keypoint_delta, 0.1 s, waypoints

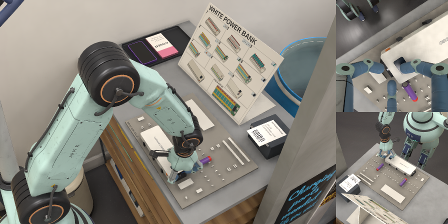R 37 1024 651, -7 99 12, 51 -7 86, 33, tips 0 -24 133, 22 12 133, -21 12 132. Base. Camera 1062, 0 74 67, 100 0 0

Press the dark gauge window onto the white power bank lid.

R500513500503501502497501495t500500499i500501500m501500499 B500500500
